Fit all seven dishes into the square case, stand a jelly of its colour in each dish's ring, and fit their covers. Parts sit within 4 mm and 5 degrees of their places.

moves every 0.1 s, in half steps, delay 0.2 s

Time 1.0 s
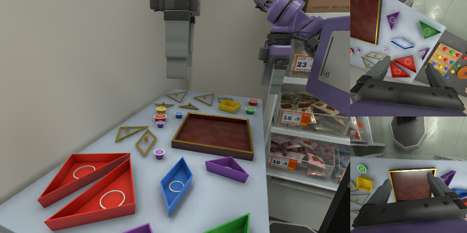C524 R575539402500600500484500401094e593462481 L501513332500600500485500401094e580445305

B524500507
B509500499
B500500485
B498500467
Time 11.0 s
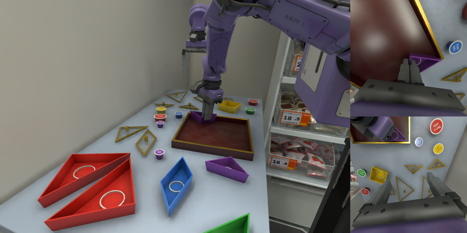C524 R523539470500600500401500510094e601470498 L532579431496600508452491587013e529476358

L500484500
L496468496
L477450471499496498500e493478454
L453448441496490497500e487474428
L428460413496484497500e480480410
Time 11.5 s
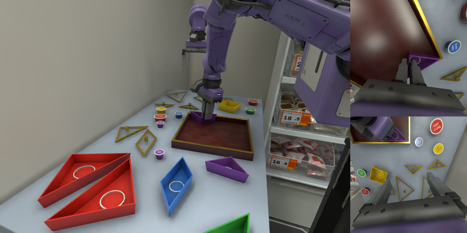C524 R523539470500600500401500510094e601470498 L532578431496600508452491587013e529475357

L414478393496482496505e481488402
L406494386494482496500e480500401
L405500384494482496500
L405502384494482496500
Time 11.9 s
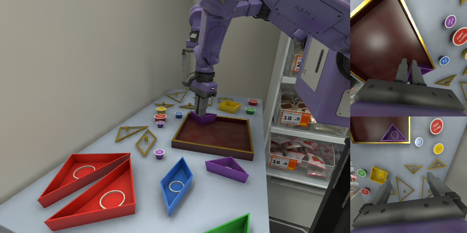C524 R523539470500600500401500510094e601470499 L524570421496600507447492584013e526471344

L406502382494480496500
L406500382494480496500e497516417
L404500383494480496500e499520422
L405500384494480496500e500524428
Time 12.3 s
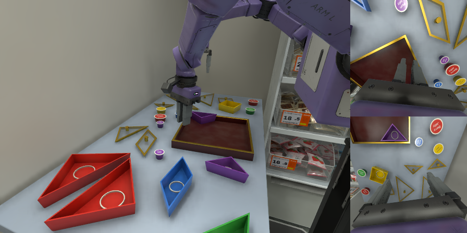C524 R523539470500600500401500510094e601470499 L505570399499600503437497577018e524472327

L405502384494482496500
L405500384496482496500
L405502384496482496500
L405500384496480496500
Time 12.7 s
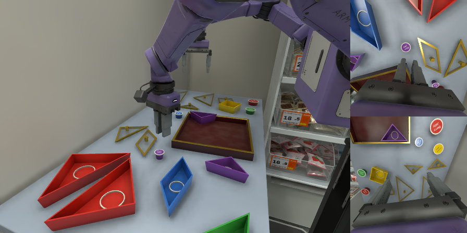C524 R523539470500600500401500510094e601470498 L489570379501600500428501569018e524476314

L405500384493480495500e496532473
L405500384494480496500
L408502387496482496500
L417510400496484497500
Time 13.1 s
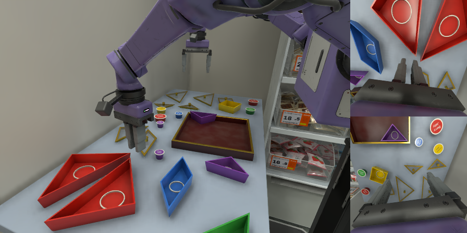C524 R523539470500600500401500510094e601470498 L472570359504600498421505561018e525480307

L432516418496486497500
L455522444
L474522470497494499500
L488518490
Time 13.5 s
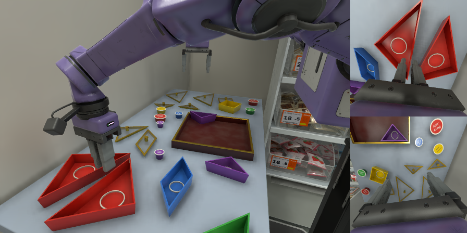C524 R523539470500600500401500510094e601470499 L458571341508600497415508552018e523486306

L496510497
hold
hold
L500500500
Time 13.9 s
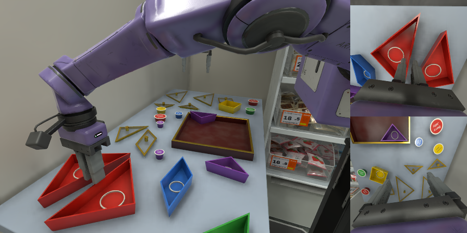C524 R523539470500600500401500510094e601470498 L454575337508600496414509550018e521489308

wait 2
L501512502
L501524502
L501532502
L500528500
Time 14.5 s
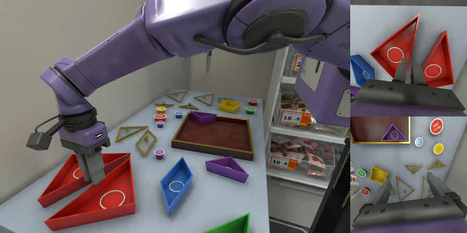C524 R523539470500600500401500510094e601470498 L454576338508600496414509550018e521489308

L500518500
hold
hold
L501500502500500500482
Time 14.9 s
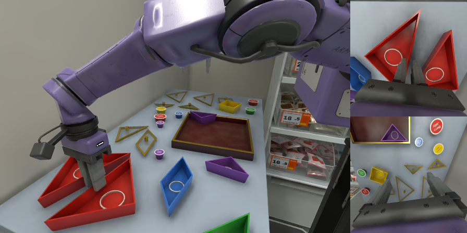C524 R523539470500600500401500510094e601470498 L454580338508600495414509550018e520492309

hold
hold
L500500500
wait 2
L500482500
L501462502
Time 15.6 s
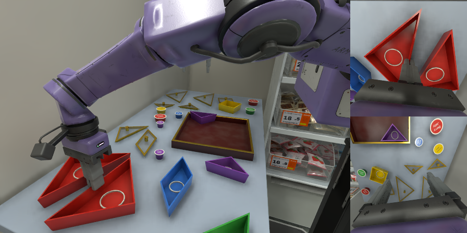C524 R523539470500600500401500510094e601470498 L454580338508600495414509550002e520492309

L510426515
L523406533500498500500e518452487
L547416568500494500500e519446493
L569444599500490500500e514452506
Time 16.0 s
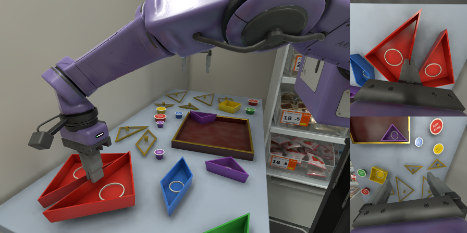C524 R523539470500600500401500510094e601470498 L455573339508600496414509550002e521489308

L585474621499490498500
L589490630499490498500
L590498632499490498500
L590500632502488499500
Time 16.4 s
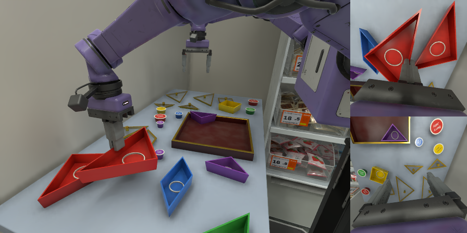C524 R523539470500600500401500510094e601470498 L466564355508600496411509545002e524480308

L590498632502488499500e501472564
L592498631502488499500e500478572
L592498631500488500500e503480579
L590500632500490500500
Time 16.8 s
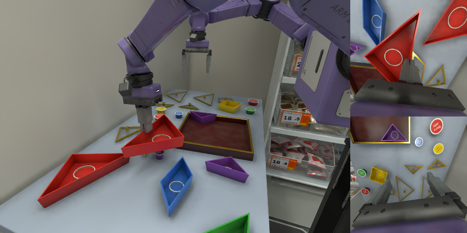C524 R523539470500600500401500510094e601470498 L481564378508600497408509539002e524474318

L589498630500490500500
L588500628502490499500
L579506615502490499500
L569516598502492499500
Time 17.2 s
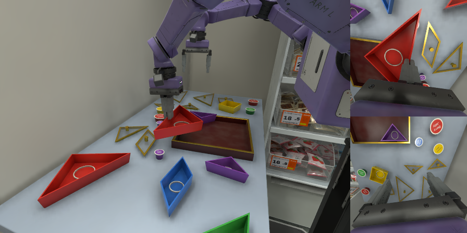C524 R523539470500600500401500510094e601470498 L495564397508600497406509534002e525470333

L546522566502494499500e504514554
L526524539
L510518515
L502510504
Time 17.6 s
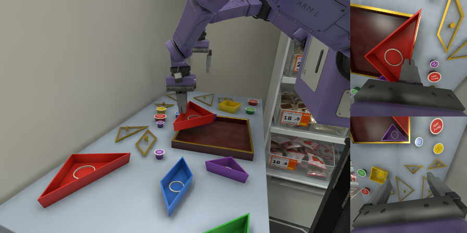C524 R523539470500600500401500510094e601470498 L508566416508600497405509529002e528470347

hold
L500500500
hold
hold
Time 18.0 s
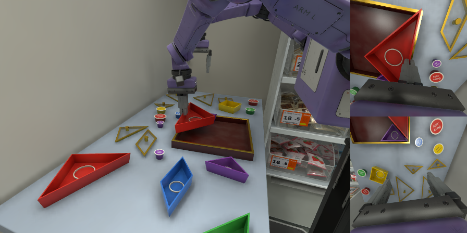C524 R523539470500600500401500510094e601470498 L508568417509600498404509528002e527472349

hold
L502510499499500498500
L502524499
L502540499
L500548500
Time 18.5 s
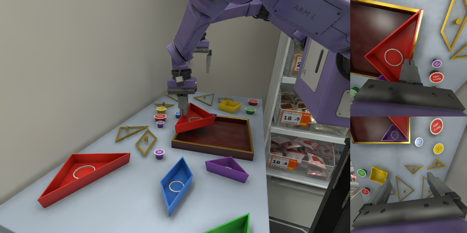C524 R523539470500600500401500510094e601470498 L508569417509600498405509528002e527472349

L500542500500498500500
L500530500
L502516499
L502508499500500500511
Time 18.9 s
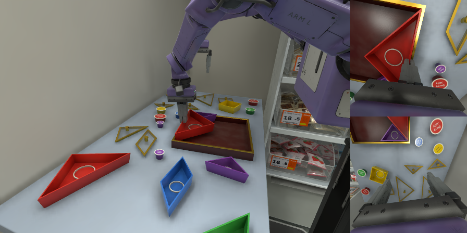C524 R523539470500600500401500510094e601470498 L508577417509600498404510528002e526476351

hold
hold
hold
hold
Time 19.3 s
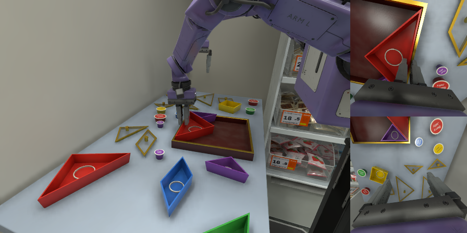C524 R523539470500600500401500510094e601470498 L508578417509600498404509528013e526477352

hold
L499484498
L497468490
L492454457500504500500
L486454418500508500500e498462420
L478466379500512500500e495466391
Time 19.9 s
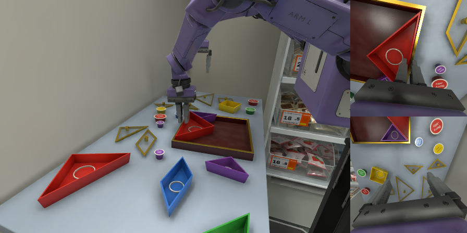C524 R523539470500600500401500510094e601470498 L508575416509600498404509528013e526476351

L473482359500514500505e498476378
L473496351500514500500e503484376
L472500349498514501500e509494375
L472500349497514499500
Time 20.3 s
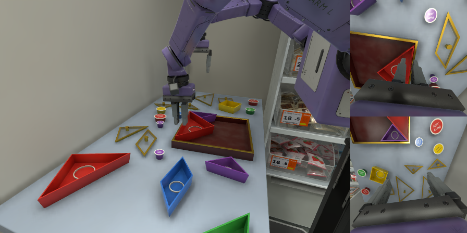C524 R523539470500600500401500510094e601470499 L504570396509600498406509534018e526470335

L474500348497514499500
L474502348499514498500
L474504352500514500500e534520380
L476510367498512501500e533528396
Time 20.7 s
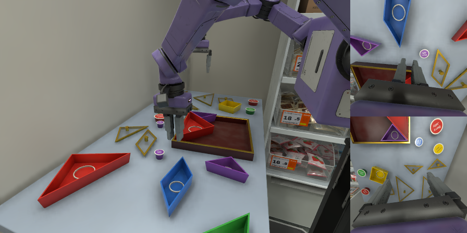C524 R523539470500600500401500510094e601471498 L499570371508600497410509542018e528469313

L480518387498512501500
L486524422497508499500
L491524455
L495518480
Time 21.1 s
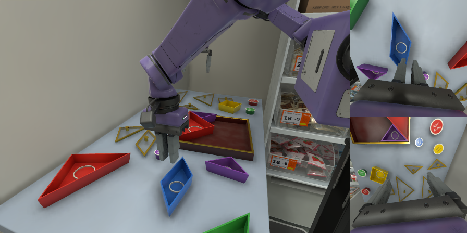C524 R523539470500600500401500510094e601470499 L496571349508600497413508548018e534473295

L498510492
L499504498
hold
hold
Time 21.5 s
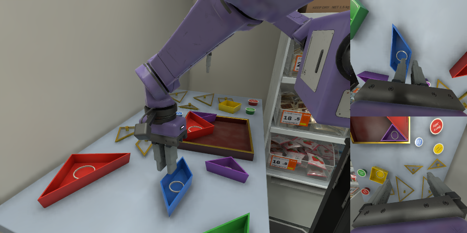C524 R523539470500600500401500510094e601470498 L495574345508600496413509549018e535475292

hold
L500516500
L501532502
L501540502
L501536502
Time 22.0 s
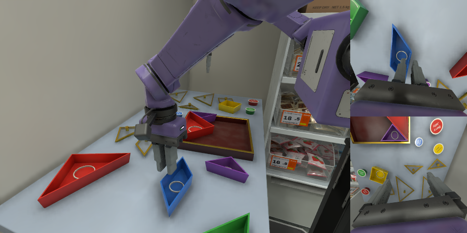C524 R523539470500600500401500510094e601470498 L495575345508600496413509549018e534475292

L500522500
hold
hold
L502500499500500500482
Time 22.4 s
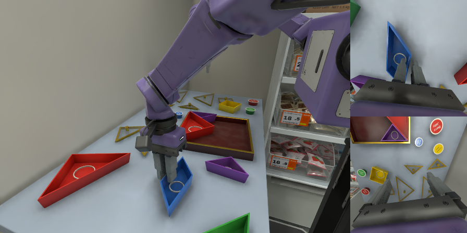C524 R523539470500600500401500510094e601470498 L495581345508600496413509549018e532478294

hold
hold
L500500500
hold
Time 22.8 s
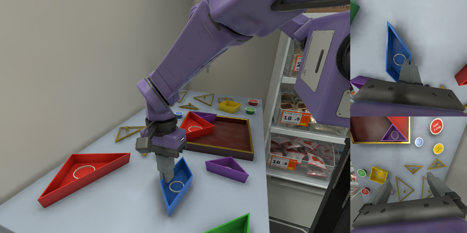C524 R523539470500600500401500510094e601470498 L495581345508600496413509549002e532478294

hold
L500484500
L501466502
L509432509e523476484
L522410522500498500500e530464485
L551418548500494500500e526456503
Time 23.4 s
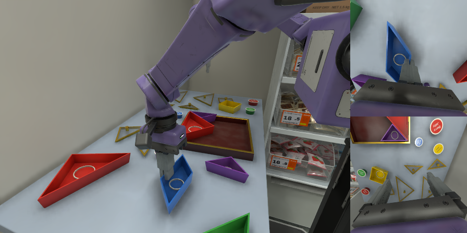C524 R523539470500600500401500510094e601470498 L495578345508600496413509549002e533477293

L579442574500490500500e513450527
L597472592500488500500e501450551
L603488600500488500500e493454566
L607498603499486498500e490458579
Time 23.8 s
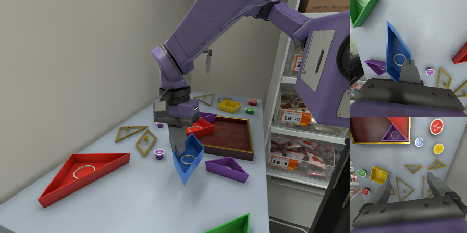C524 R523539470500600500401500510094e601470498 L502566352508600496412509547002e537470293

L609500602501486497500e490462588
L609500602502486499500e493462595
L609500602502488499500e497464602
L609502602502488499500e501470609
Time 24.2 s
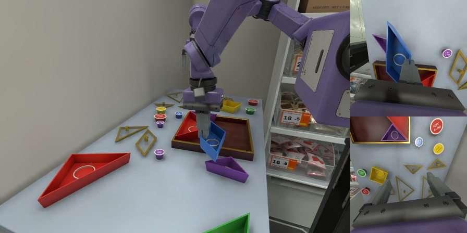C524 R523539470500600500401500510094e601470498 L522565371508600496408509539002e536462306

L608504601502488499500e506476611
L596510591502488499500
L579518574502490499500
L554522549
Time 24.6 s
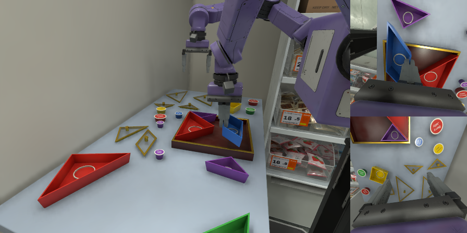C524 R523539470500600500401500510094e601470498 L540565388508600496406508532002e536456324

L530524530
L512516514502498499500
L503510505
L501504502
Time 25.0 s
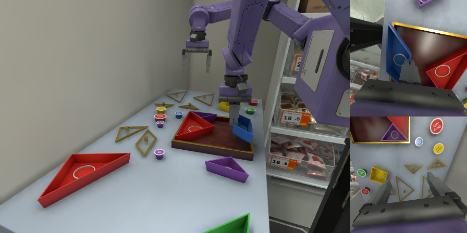C524 R523539470500600500401500510094e601470498 L549569397508600497405508529002e537455338

hold
hold
hold
L500510500
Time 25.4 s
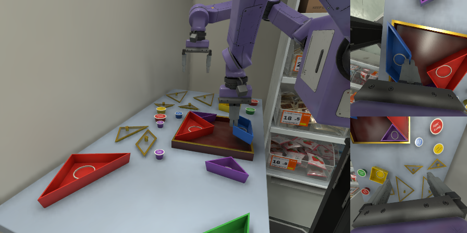C524 R523539470500600500401500510094e601470498 L549570397508600497404509528002e537455340

L502524499499500498500
L502540499
L501546502
L500540500
L500528500
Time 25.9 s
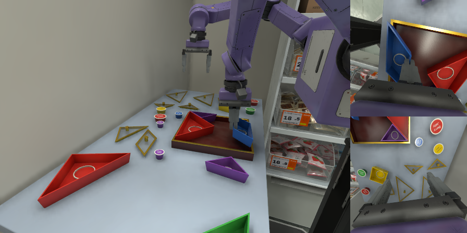C524 R523539470500600500401500510094e601470498 L549573397509600497404509528002e536457342

L500516500
L500508500500500500511
L500504500
hold
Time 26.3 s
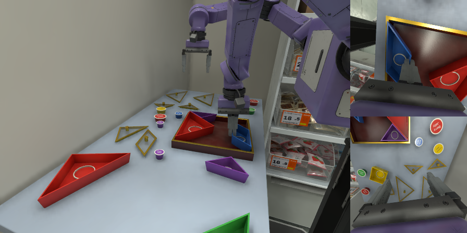C524 R523539470500600500401500510094e601470498 L549579397509600497404509528002e535459346

hold
hold
hold
L500484500
L497466495500504500500
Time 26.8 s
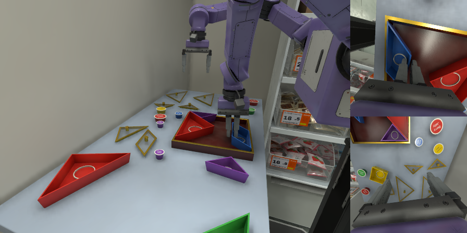C524 R523539470500600500401500510094e601470498 L549580397509600497404509528013e535460346

L487454469503524501500
L473454437501550502500e488494399
L459470409500572500500
L451484393500586500505
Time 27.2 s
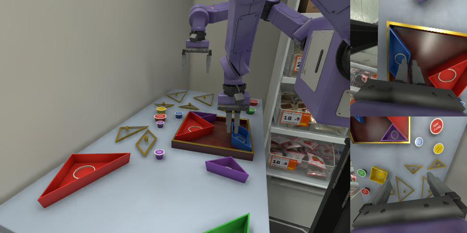C524 R523539470500600500401500510094e601470498 L548575396509600497405509531013e536458342

L448498387499590498500
L449500389498592501500
L455504400498584501500e506540381
L462508414498572501500e511540396
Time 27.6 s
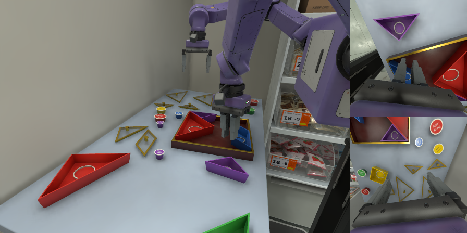C524 R523539470500600500401500510094e601470499 L540571377507600494434509575018e533460320

L473516437498550501500
L483520461498530501500
L491516482498514501500
L496510493498506501500
